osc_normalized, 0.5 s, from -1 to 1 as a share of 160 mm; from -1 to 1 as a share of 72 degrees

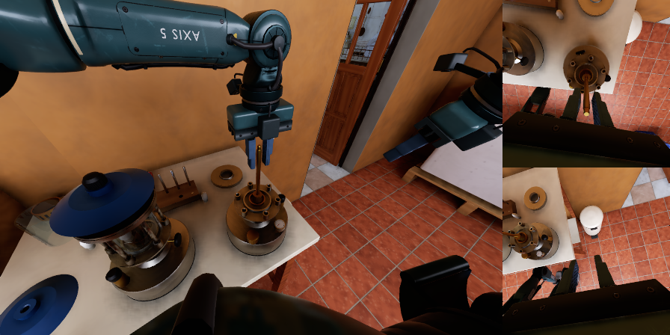R 317 -378 291, 42 12 -90, 26 -97 -1, 31. L 390 -103 265, 0 0 -100, 15 -99 0, 23. Base. Camera 112 -20 488, 75 -18 -64, -23 -97 0

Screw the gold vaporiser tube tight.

[0.000, 0.000, 0.000, 0.000, 0.000, 0.000, 0.44, 0.006, -0.002, -0.003, 0.005, 0.006, 0.806, 0.58, 0.000, 0.000, 0.000]
